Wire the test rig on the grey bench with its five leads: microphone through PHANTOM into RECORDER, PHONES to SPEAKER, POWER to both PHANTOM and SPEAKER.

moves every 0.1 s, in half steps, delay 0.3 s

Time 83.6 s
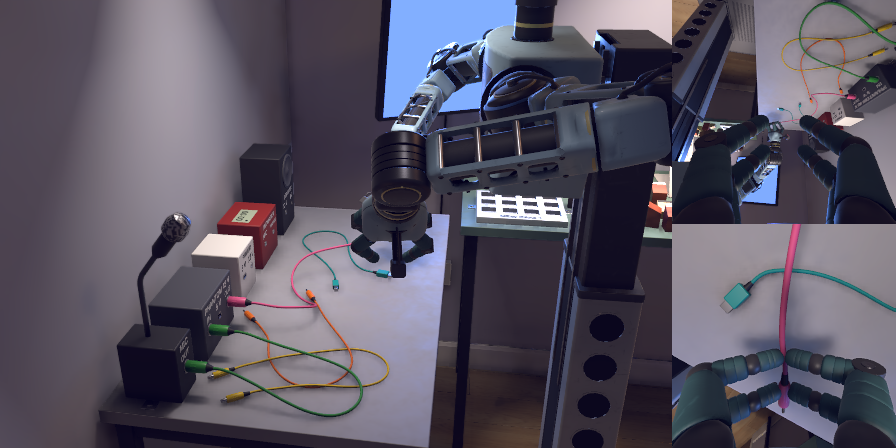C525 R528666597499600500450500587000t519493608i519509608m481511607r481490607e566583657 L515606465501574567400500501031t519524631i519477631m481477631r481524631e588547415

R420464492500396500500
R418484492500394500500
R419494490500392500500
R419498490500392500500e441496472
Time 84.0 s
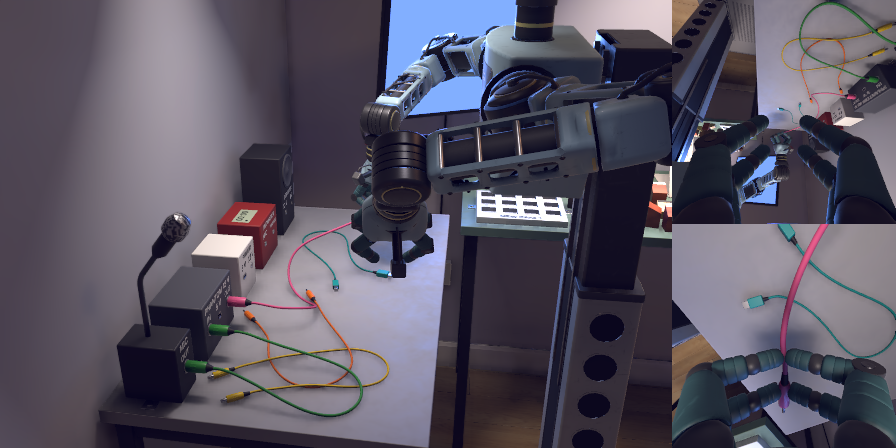C525 R518651596500600500417500556000t519493608i519509608m481511607r481490607e561577657 L515606465501574567400500501031t519524631i519477631m481477631r481524631e588547415

R418500492500394502500e443492470
R418500492498394502500e445492468
R420500492498394502500e445494464
R420504492500392502500i500489492
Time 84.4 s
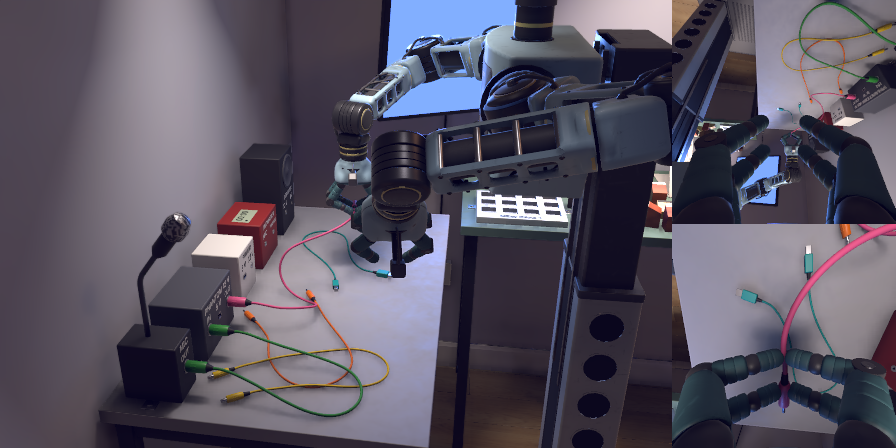C525 R501650594501600500401501488000t519493608i519509608m481511607r481490607e549576651 L515606465501574567400500501031t519524631i519477631m481477631r481524631e588547415

R418514492500392502500
R418536492500392502500
R422560492500396502500
R432580493500408502500
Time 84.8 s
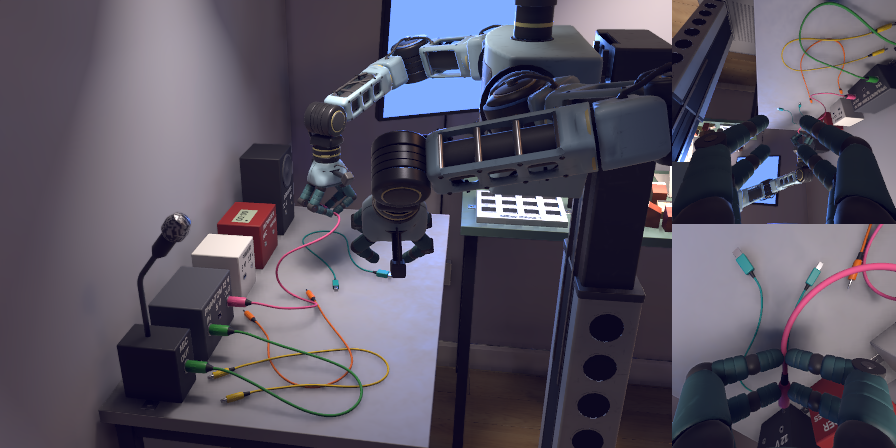C525 R487651593501600500427500432000t519493608i519509608m481511607r481490607e539576645 L515606465501574567400500501031t519524631i519477631m481477631r481524631e588547415

R444588494500424502500
R466574497500450504500
R484554498500472504500e485520472
R496530500
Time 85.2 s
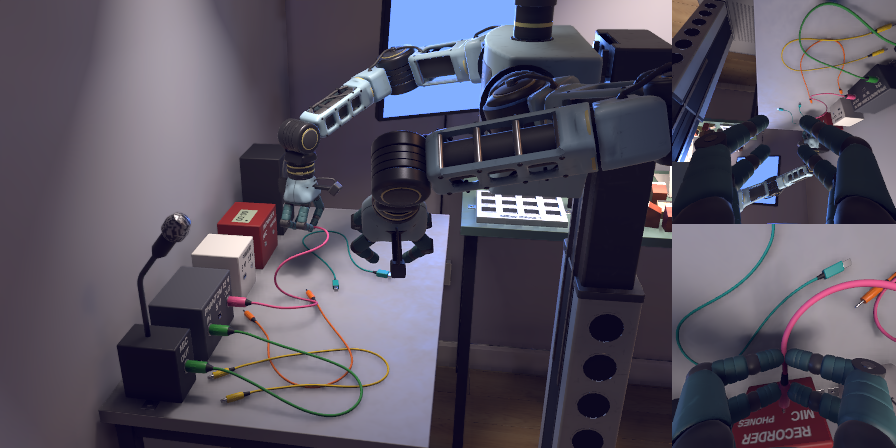C525 R476661592501600500469500405000t519493608i519509609m481511607r481490607e533580638 L515606465501574567400500501031t519524631i519477631m481477631r481524631e588547415

R500514502500496502500
R502504502
hold
hold
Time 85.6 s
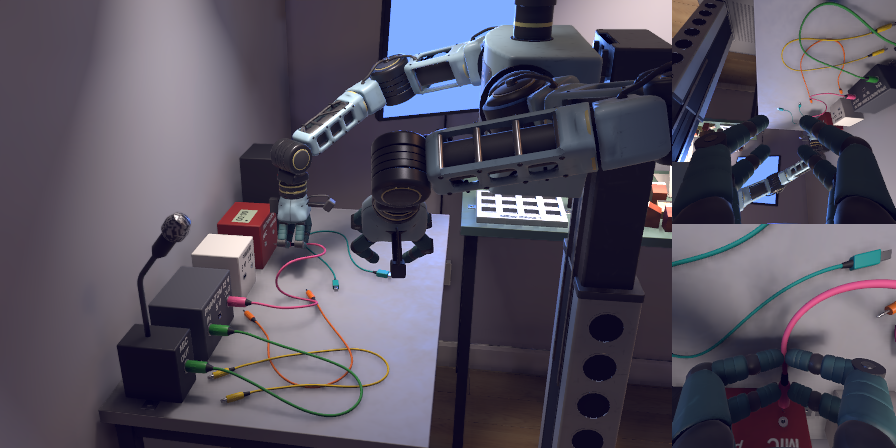C525 R472670591500600500486500401000t519493608i519509609m481511607r481490607e530584632 L515606465501574567400500501031t519524631i519477631m481477631r481524631e588547415

R500498500
R498498500500500502500
R494498501502502502500
R490500503
R486500503
R485500505500500502500
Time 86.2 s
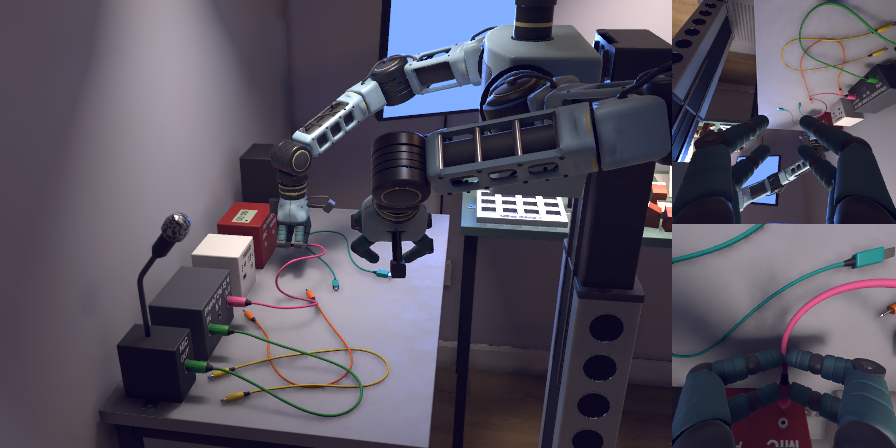C525 R472670591499600500485500401000t519493608i519509609m481511607r481490607e529584631 L515606465501574567400500501031t519524631i519477631m481477631r481524631e588547415

R485498505
R485498505
R488498503
R492500503
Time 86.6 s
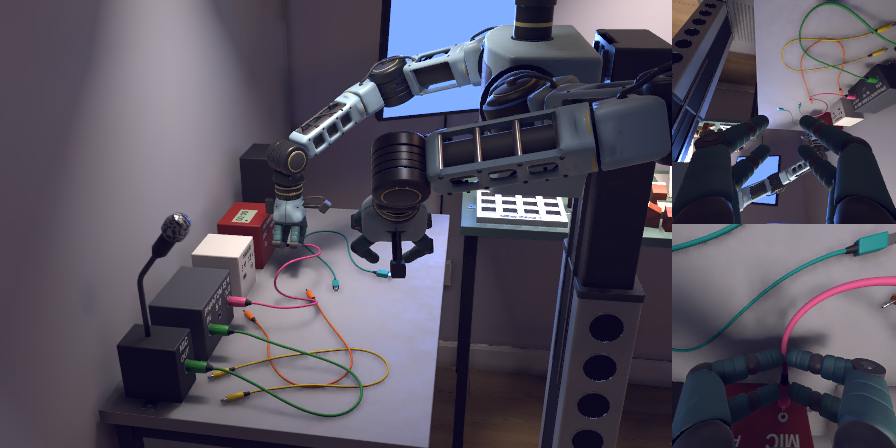C525 R469670591499600500485500401000t519493608i519509609m481511607r481490607e528585630 L515606465501574567400500501031t519524631i519477631m481477631r481524631e588547415

hold
hold
hold
R498498502t500508494i500487490m500489492r500511492
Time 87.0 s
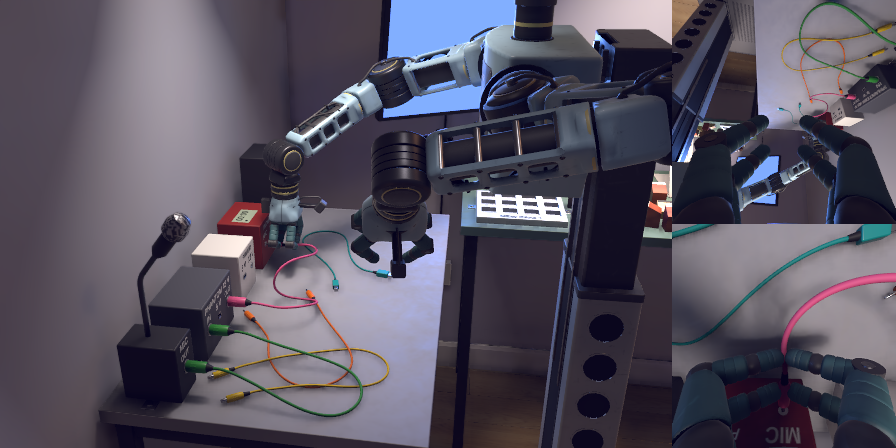C525 R467670592499600500485500401000t519493608i519509609m481511607r481490607e528585629 L515606465501574567400500501031t519524631i519477631m481477631r481524631e588547415

R496498504t500511491i500483485m500484487r500515487
R490498503i500482484r500516487
R483500504t500511491
R481502504m500485488
R479500504
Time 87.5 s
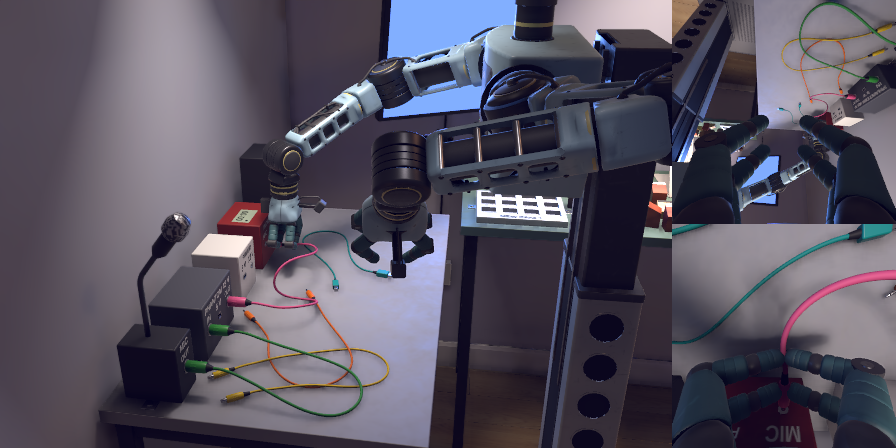C525 R466670592498600500485500401000t519494607i519507608m481509607r481491607e528585628 L515606465501574567400500501031t519524631i519477631m481477631r481524631e588547415

R481502504
R485502505
R485502505
hold
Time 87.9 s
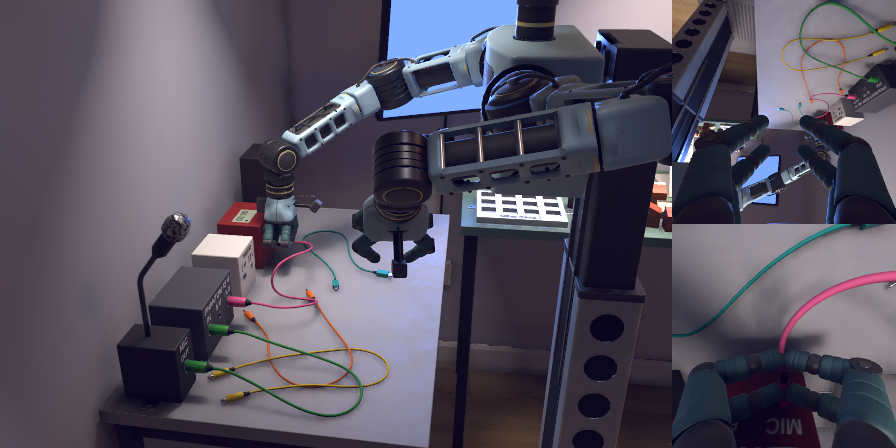C525 R464670592498600500485500401000t519494607i519506608m481509607r481491607e527586626 L516606465501574567400500501031t519524631i519477631m481477631r481524631e588547415

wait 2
R496502502
R504502500
R506502501
R506502501
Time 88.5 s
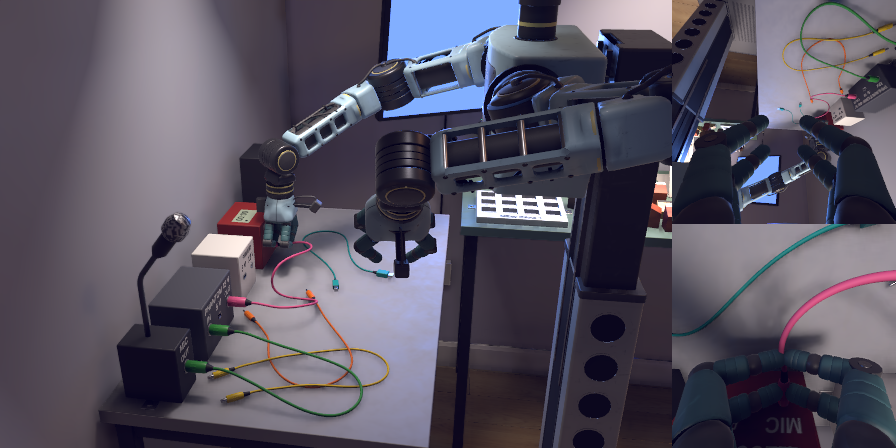C525 R464670592497600501485500401000t519494607i519506608m481509607r481491607e527586626 L516606465500574567400500501031t519524631i519477631m481477631r481524631e588547415

hold
hold
hold
Rt500508493i500486487m500487489r500513489
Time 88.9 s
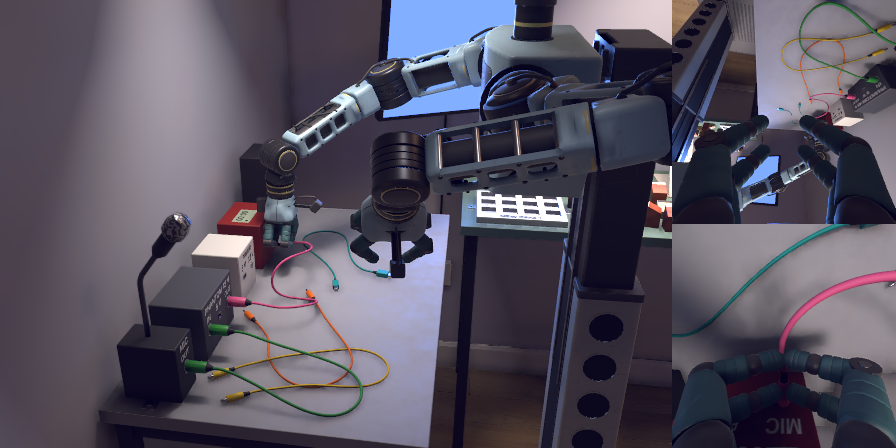C525 R464670592498600500485500401000t519494607i519506608m481509607r481491607e527585627 L515606465501574567400500501031t519524631i519477631m481477631r481524631e588547415

R502502500t500499498i500497495m500497496r500504496
Rt500489501i500510500m500509501r500492501
R502500500t500485502i500516502m500513503r500487503
R504492500t500484502i500516501m500514503r500486503
R508476501t500492501i500510501m500509502r500491502
R512446501i500504500m500503500r500497500
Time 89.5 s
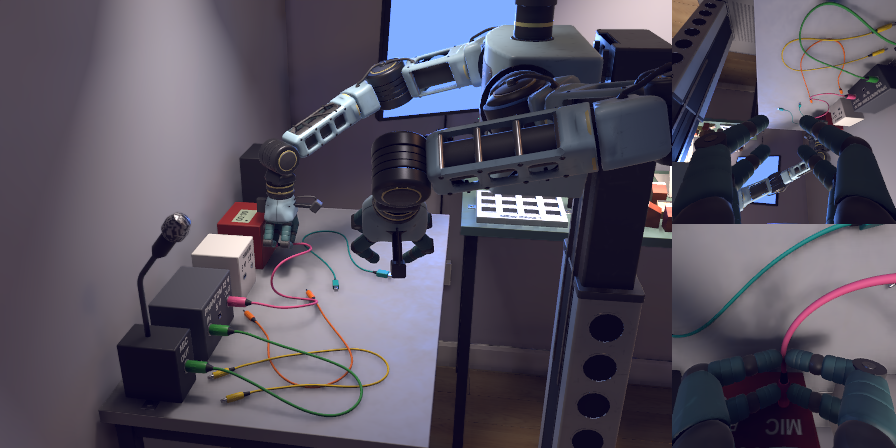C525 R464670592498600500485500401006t519488607i519511608m481512606r481488607e527585627 L515606465501574567400500501031t519524631i519477631m481477631r481524631e588547415

R514418499t500501500
R517398494i500499500e507450531
R522392484500496500500e507444529
R533410457498490502500
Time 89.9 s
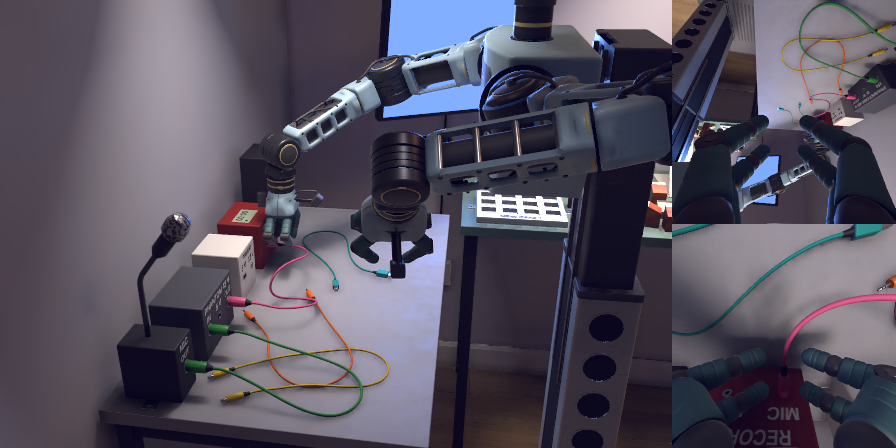C525 R465665592498600500485500401030t519477609i519523609m481522609r481477609e528584629 L515606465501574567400500501031t519524631i519477631m481477631r481524631e588547415

R545434428495482506500
R557464395493474509500
R565482376493468511500
R568494362491466511500
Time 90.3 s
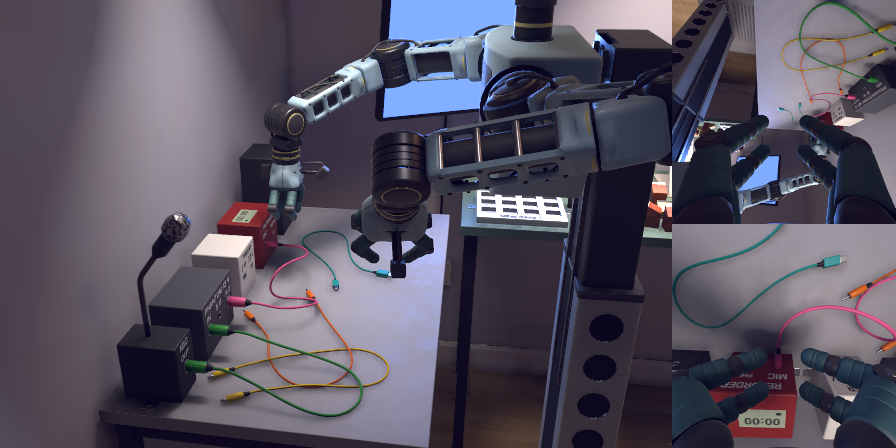C525 R470647586496600499490499401028t519478609i519522609m481522609r481478609e529574634 L515606465501574567400500501031t519524631i519477631m481477631r481524631e588547415

R571500358491464511500
R569500358489464511500e471510451
R570500360487464511500e468510440
R570500360487466509500e468510436
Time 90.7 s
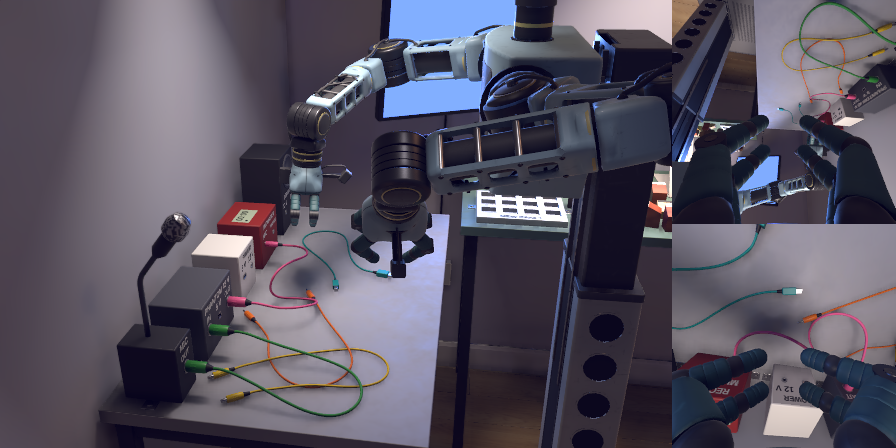C525 R481645564490599494509495401028t519478609i519522609m481522609r481478609e526575630 L515606465501574567400500501031t519524631i519477631m481477631r481524631e588547415

R570500360487466509500
R570500360487466509500
R570498360485466509500
R568500360485466509500
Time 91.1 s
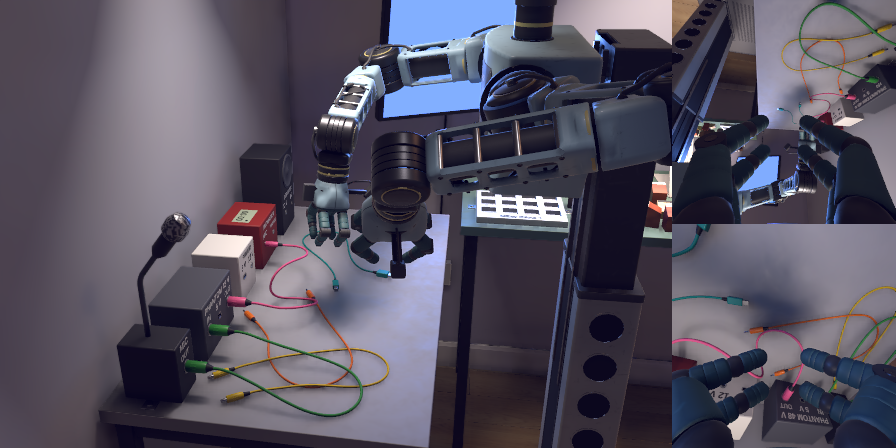C525 R491645542486598486527490404028t519478609i519522609m481522609r481478609e522576623 L515606465501574567400500501031t519524631i519477631m481477631r481524631e588547415

R568502360483466506500
R568510360483466506500
R568524362483466506500e501530396
R563550370485468505500e511536397
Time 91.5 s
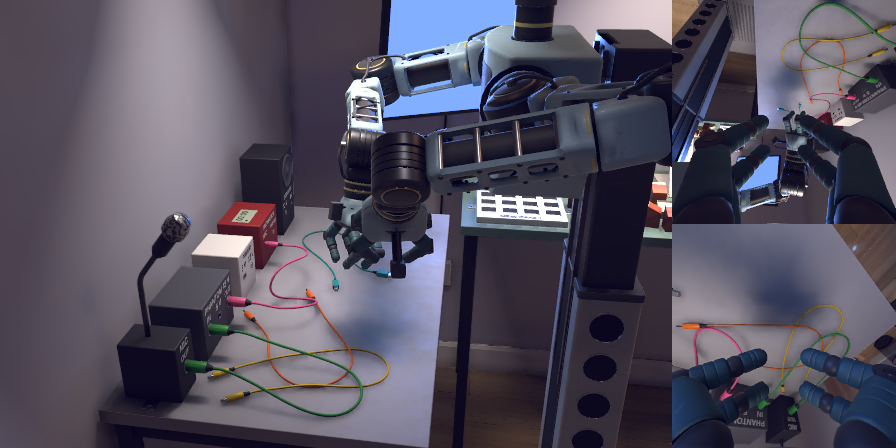C525 R504646515486596475548485414028t519478609i519522609m481522609r481478609e517581604 L515606465501574567400500501031t519524631i519477631m481477631r481524631e588547415

R558574383485472505500
R543588414490478503500
R528590447492486503500
R512574477
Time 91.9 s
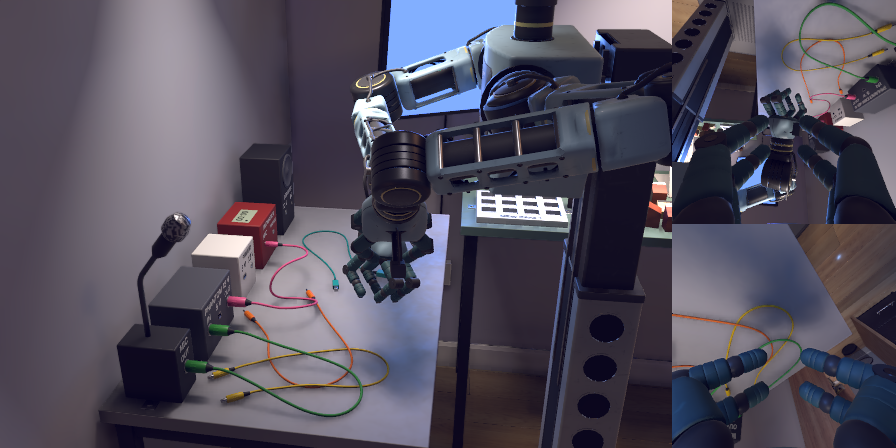C525 R515653492489593465564480426028t519478609i519522609m481522609r481478609e518587586 L515606465501574567400500501031t519524631i519477631m481477631r481524631e588547415

R505554494
R502532502
hold
hold
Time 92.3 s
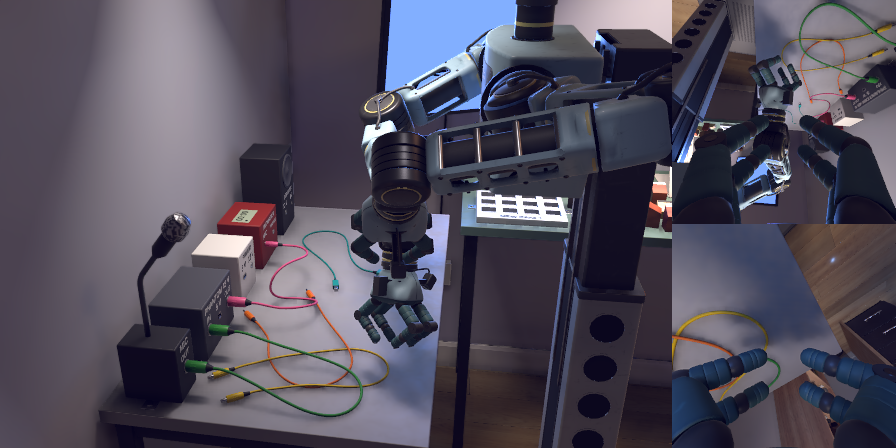C525 R518665484491592461569478431028t519478609i519522609m481522609r481478609e522593580 L515606465501574567400500501031t519524631i519477631m481477631r481524631e588547415

hold
hold
hold
hold
hold
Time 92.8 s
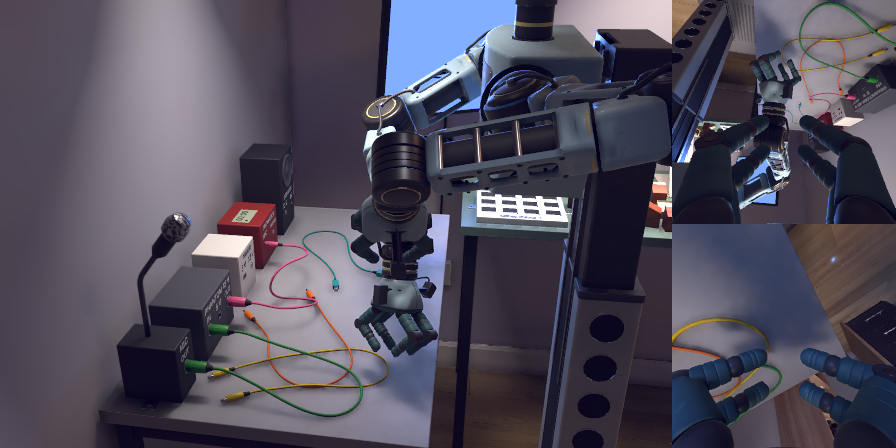C525 R518668485490592461569478431028t519478609i519522609m481522609r481478609e523595579 L515606465501574567400500501031t519524631i519477631m481477631r481524631e588547415

hold
R500504502
R498512500
R496524498
R494534495
R496540496
R498542498
R502534500
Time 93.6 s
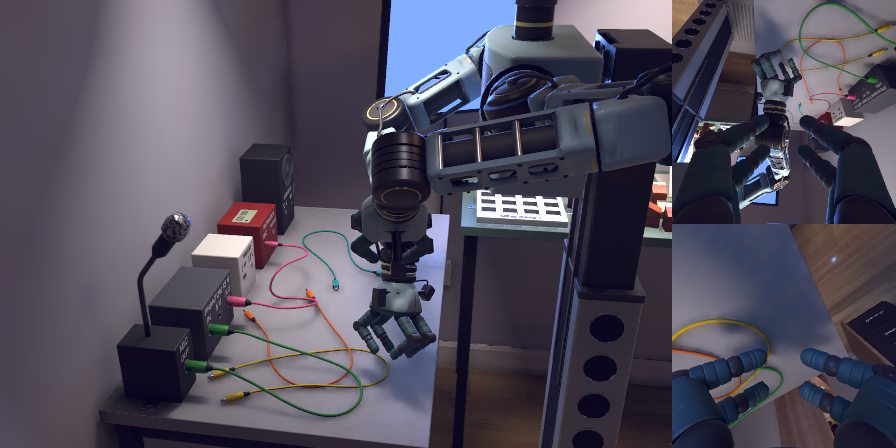C525 R517671484490592461569478431028t519478609i519522609m481522609r481478609e524597578 L515606465501574567400500501031t519524631i519477631m481477631r481524631e588547415

R502524502
hold
hold
hold
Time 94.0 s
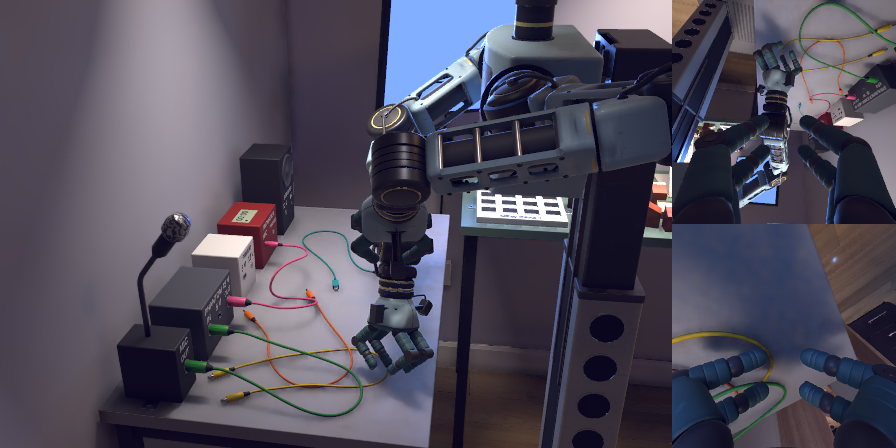C525 R517677484490592461569478431028t519478609i519522609m481522609r481478609e526600576 L515606465501574567400500501031t519524631i519477631m481477631r481524631e588547415

R505504509t500499501
R508504517
R518504542
R528504565t500498502
R533504590t500497502
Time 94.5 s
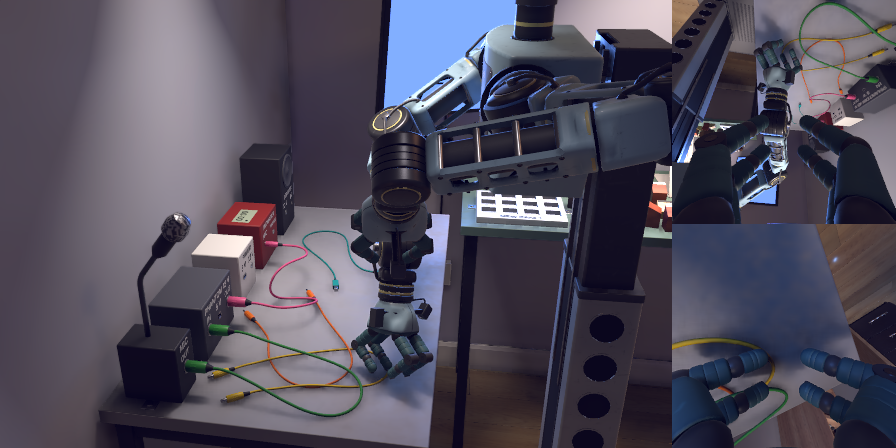C525 R517678484490592461569478431027t519479608i519522609m481522609r481478609e526600576 L515606465501574567400500501031t519524631i519477631m481477631r481524631e588547415

R538504602498500498500
R541502609t500496503
R543504609
R543504609t500495503
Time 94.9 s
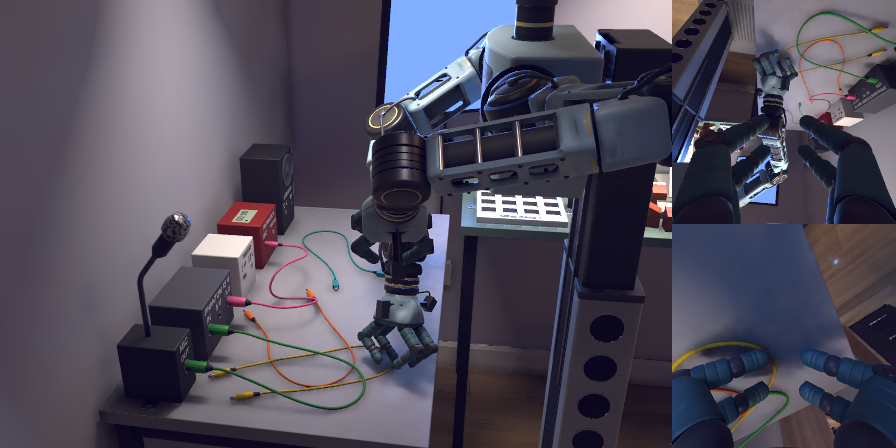C525 R520678492490592461569478431026t519480608i519522609m481522609r481478609e524600585 L515606465501574567400500501031t519524631i519477631m481477631r481524631e588547415

R543504609t500495503
R543504611
R543504611t500495503
R543504611t500494503
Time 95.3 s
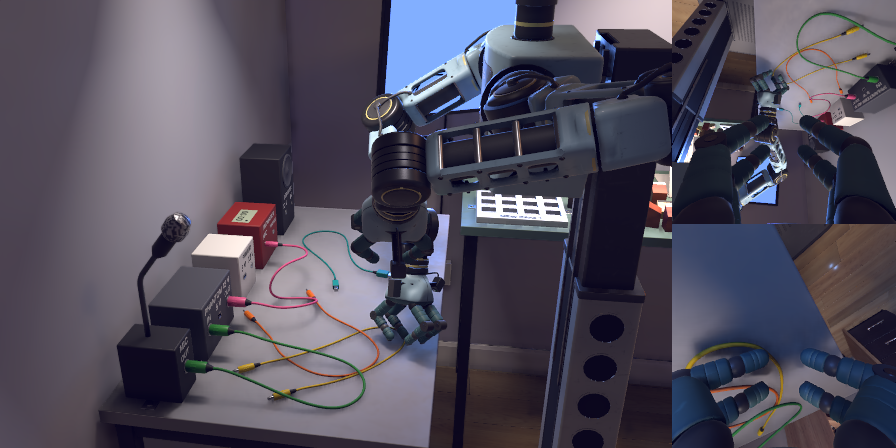C525 R527678512490591460569477431026t519480608i519522609m481522609r481478609e525599606 L515606465501574567400500501031t519524631i519477631m481477631r481524631e588547415

R543504609
R543506609
R543506609
R543506611t500495503e569478595
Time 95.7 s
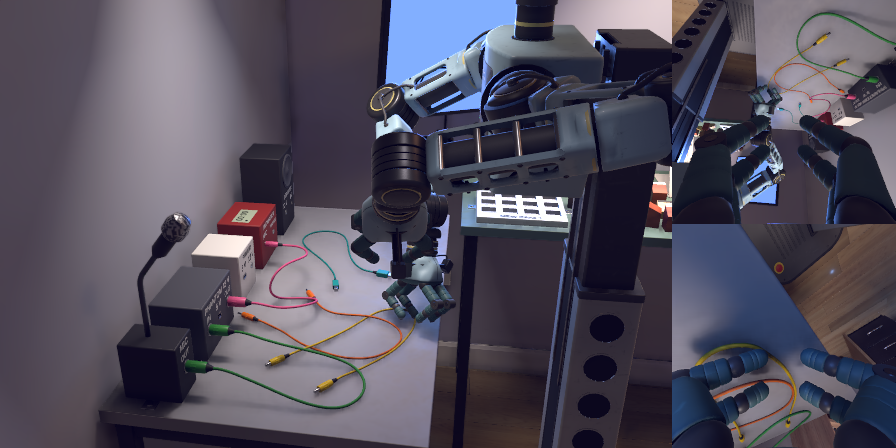C525 R533678528491591461569477431027t518479608i519522609m481522609r481478609e529597619 L515606465501574567400500501031t519524631i519477631m481477631r481524631e588547415

R541504611t500495504e594484600
R537504610e618486600
R533506612e627476593
R529506613e629466579
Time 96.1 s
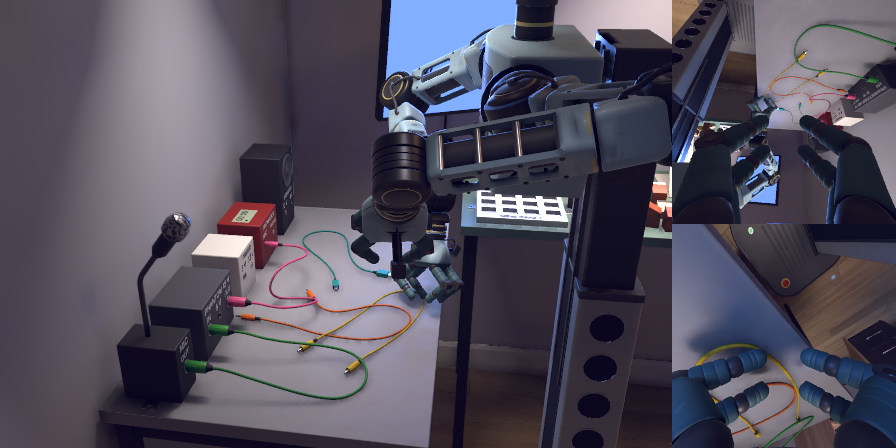C525 R540678546491591461569478431028t518478608i519522609m481522609r481478609e537594635 L515606465501574567400500501031t519524631i519477631m481477631r481524631e588547415

R525506615e628456567
R523506615e623448555
R523506615e616444542
R523506615e610442529
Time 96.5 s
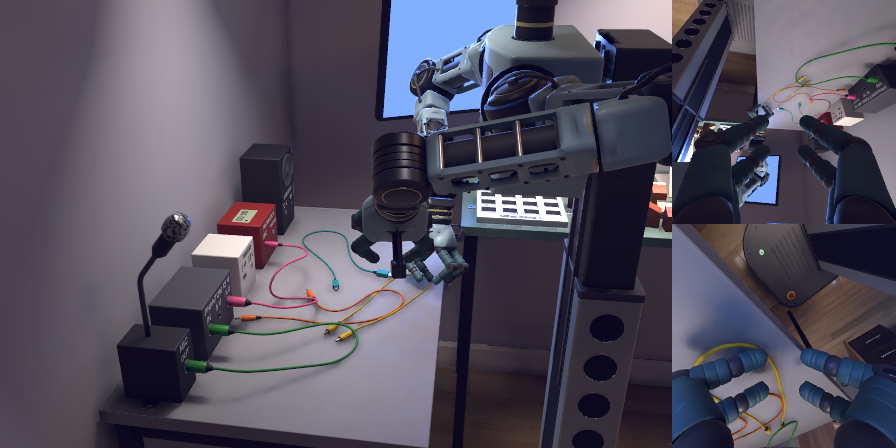C525 R545678564491592461569478431028t518478609i519522609m481522609r481478609e557590651 L515606465501574567400500501031t519524631i519477631m481477631r481524631e588547415

R523506615e602442520
R520506617t501494503
R521506615
R521506615
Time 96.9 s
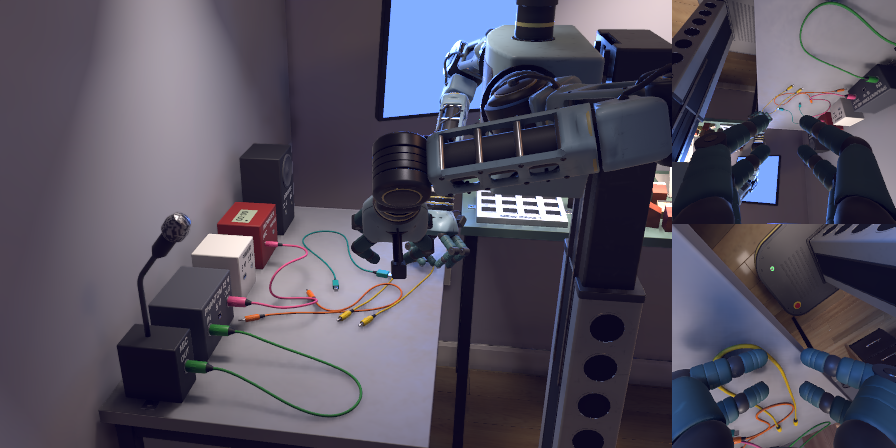C525 R549678582491592461569478431027t518479609i519522609m481522609r481478609e577581659 L515606465501574567400500501031t519524631i519477631m481477631r481524631e588547415

R521506613
R518506602
R514506584498502500500t499493503
R510498555
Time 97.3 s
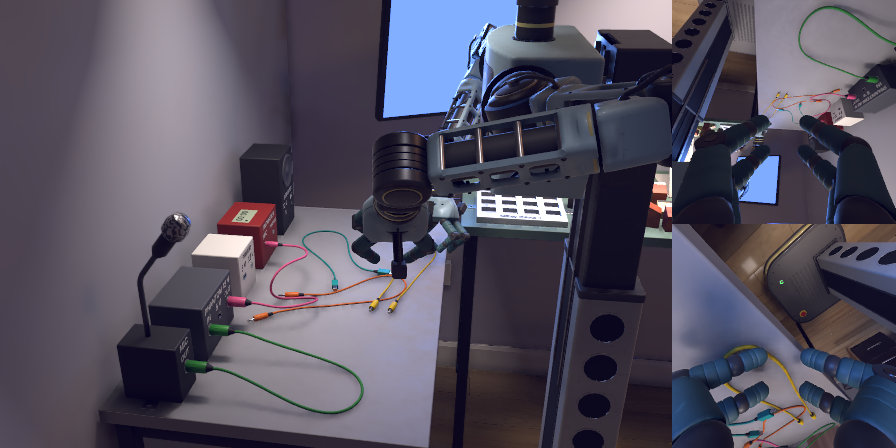C525 R553678603491592461569478431027t520478609i519522609m481522609r481478609e595570660 L515606465501574567400500501031t519524631i519477631m481477631r481524631e588547415

R505488531
R497466510500504500500
R485448488502508498500t499497502
R464450458508518497500t500503498
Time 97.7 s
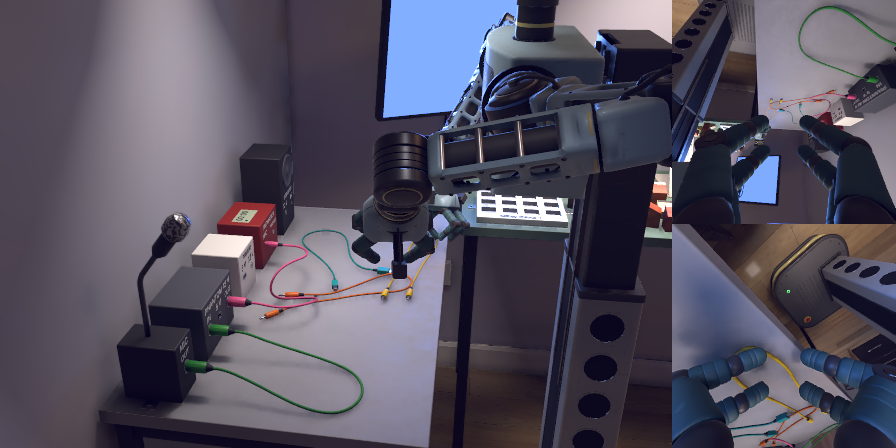C525 R555678615491592461569478431029t520477609i519522609m481522609r481478609e600567659 L515606465501574567400500501031t519524631i519477631m481477631r481524631e588547415

R441464430515530493500t500505497
R417478407521540492500t500505497
R400482395523548490500
R393472389523554490500e323570502
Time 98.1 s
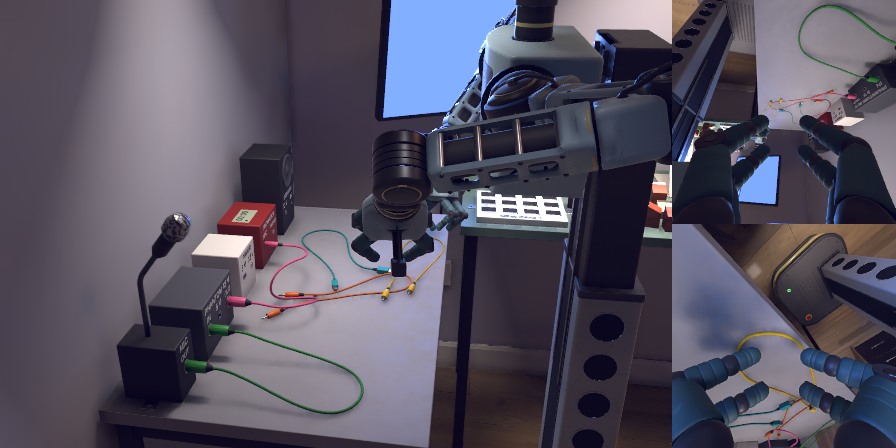C525 R552670613490593464564479426032t518474611i519522609m481522609r481478609e602565659 L516606466501574567400500501031t519524631i519477631m481477631r481524631e588547415

R389456386523556488500t500501500
R391438386522556486500
R393426385520556484500
R397420385518554482500
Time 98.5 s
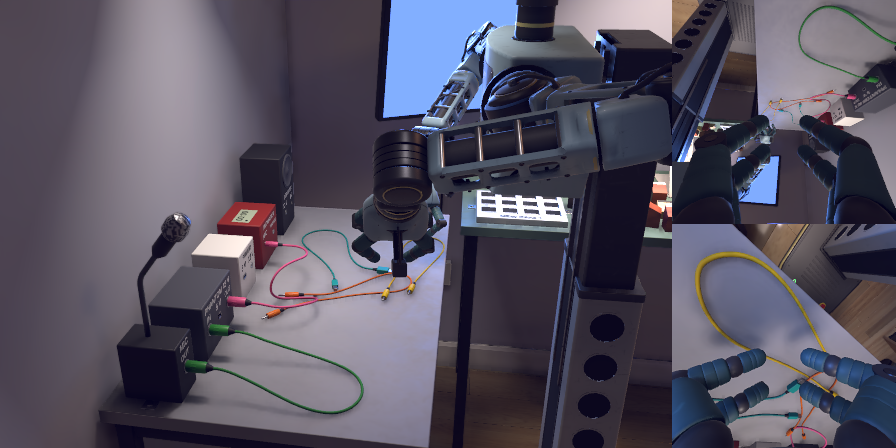C525 R535667595488597480540486409029t518477609i519522609m481522609r481478609e575576660 L515606466501575567400500501031t519524631i519477631m481477631r481524631e588547415

R406422392516550482500
R427434412512540485500
R450452437507530491500
R475474465
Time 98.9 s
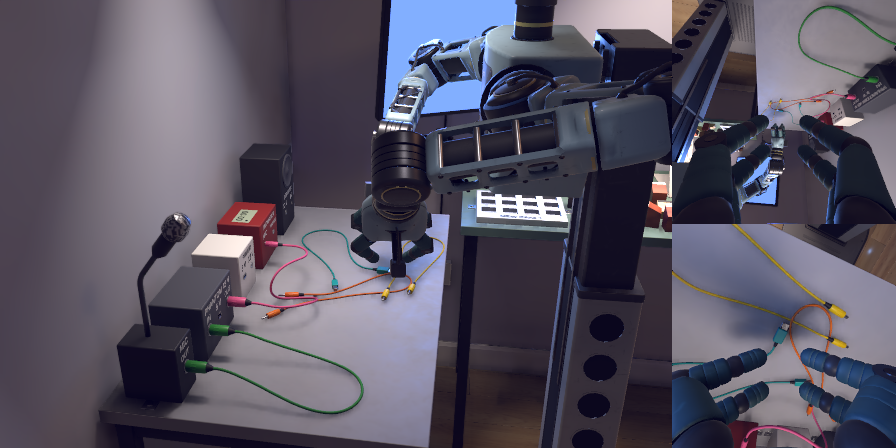C525 R519656579493600494512494401028t518478609i519522609m481522609r481478609e550581651 L515606465501575567400500501031t519524631i519477631m481477631r481524631e588547415

hold
R498496498498502500500
hold
R502500502
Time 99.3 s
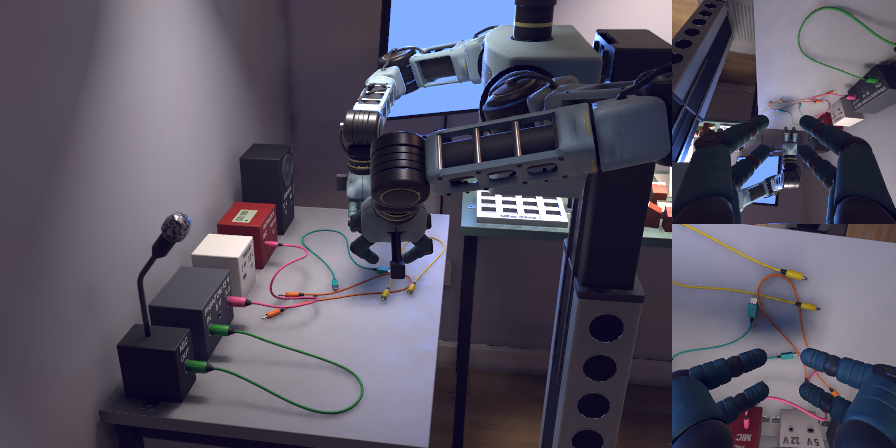C525 R508647566500600500491500400028t518478609i519522609m481522609r481478609e533581637 L515606465501574567400500501031t519524631i519477631m481477631r481524631e588547415

hold
R500508498500504498500t500497501i500503501m500503501r500497501
R497518494499512492500
R491542485498526482500e485520474
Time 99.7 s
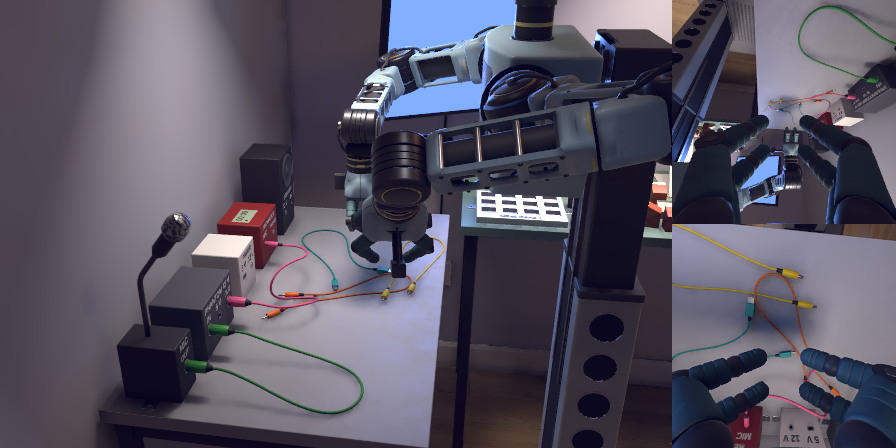C525 R508647566500600500490500400028t518478609i519522609m481522609r481478609e533581638 L515606465501574567400500501031t519524631i519477631m481477631r481524631e588547415

R483568474493542469500i500502500e482536462
R477590466488554463500t500499500
R474598459484562458500
R478590464484558464500
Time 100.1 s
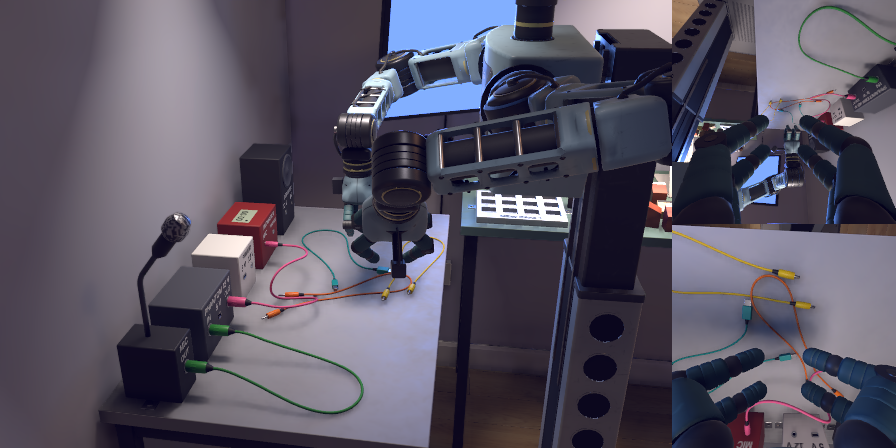C525 R508650565505600499484500401033t519475610i519524610m481524609r481475610e532582636 L515606465501574567400500501031t519524631i519477631m481477631r481524631e588547415

R485570472485546472500
R491546485487530485500
hold
R500508498
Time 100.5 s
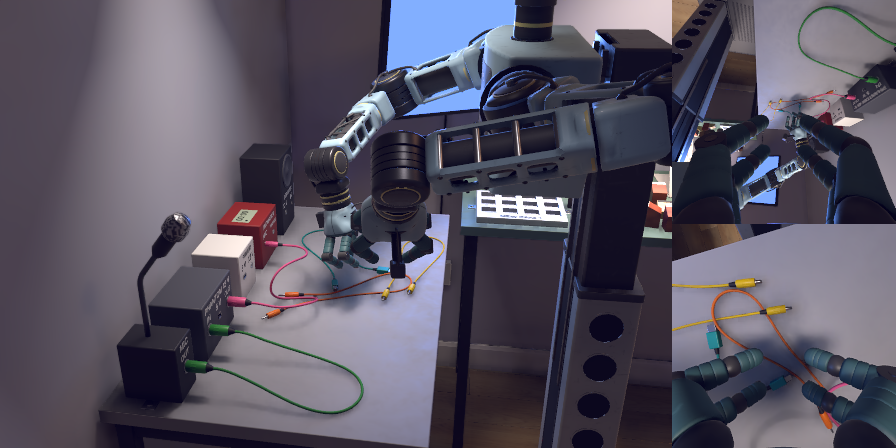C525 R503667557528595485450501413035t519474610i519525610m481525609r481475610e530594626 L515606465501574567400500501031t519524631i519477631m481477631r481524631e588547415

hold
hold
R502500500500500500500
R502500502
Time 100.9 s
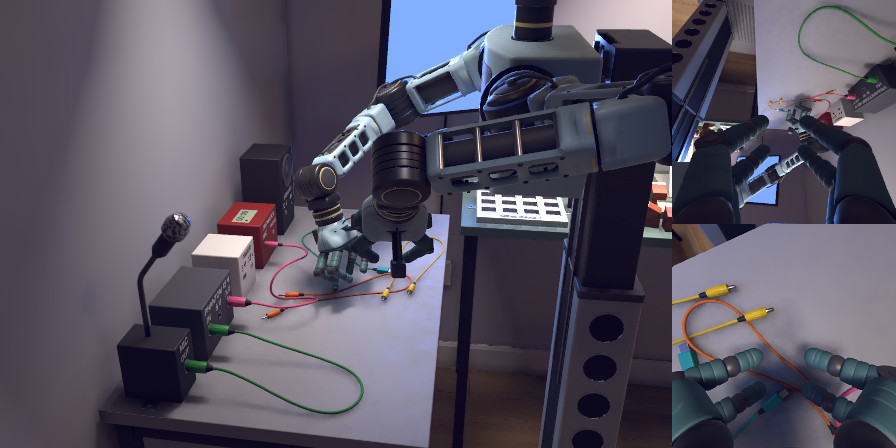C525 R502671556530593478442500418035t519474610i519525610m481525609r481475610e531596625 L515606465501574567400500501031t519524631i519477631m481477631r481524631e588547415

R502502502
R502506502500498500500
R502516502
R502526502500496500500
R502534502
R502536502
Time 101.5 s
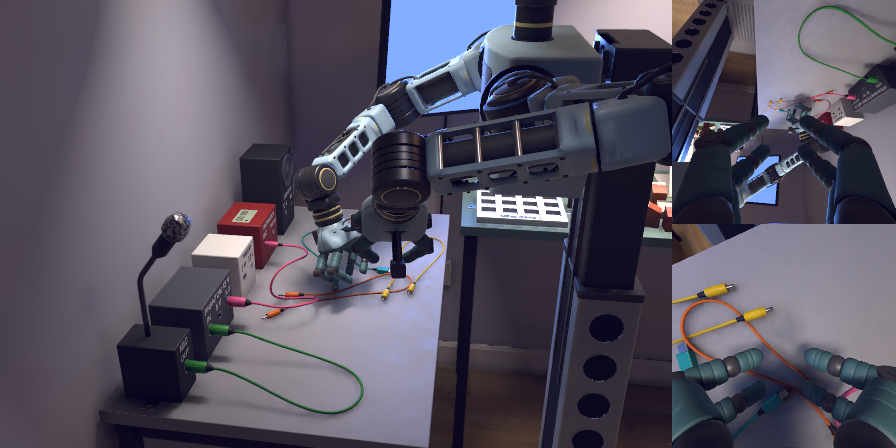C525 R502672556531593478442500418035t519474610i519525610m481525609r481475610e531597625 L515606465501574567400500501031t519524631i519477631m481477631r481524631e588547415

R502532500
R502522500
R504512496
R509508491m500501501
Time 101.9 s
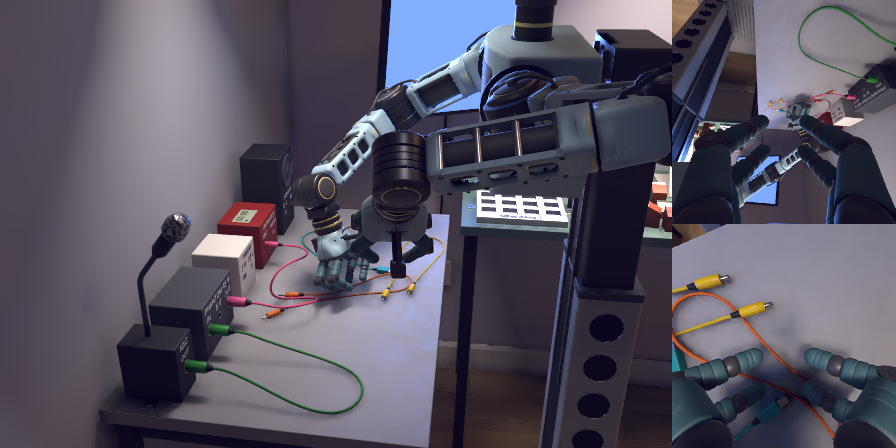C525 R502677556531593479444500417035t519474610i519525610m481525609r481475610e531599623 L515606465501574567400500501031t519524631i519477631m481477631r481524631e588547415

R517508474
R527506454m500502502
R537506437e491508471
R543504428m500504503r500498502
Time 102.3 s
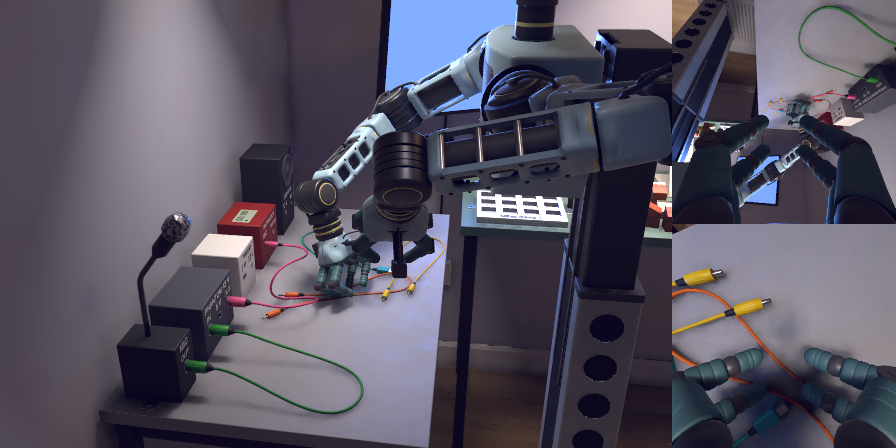C525 R503679555531593479443500417035t519474610i519525610m481524608r481476609e531600621 L515606465501574567400500501031t519524631i519477631m481477631r481524631e588547415

R544504424m500505504r500498503
R544504424r500497503
R544506424m500506504r500497503
R546506424m500506504r500497503
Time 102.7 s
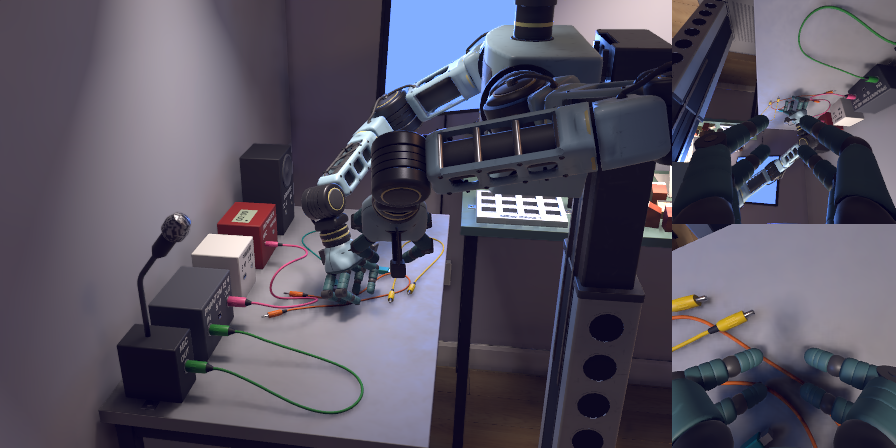C525 R508679545530593480444500417035t519474610i519525610m481523608r481476608e529601616 L515606465501574567400500501031t519524631i519477631m481477631r481524631e588547415

R546506424
R546506424m500506505r500497503
R546506424m500507505r500497503
R546506424
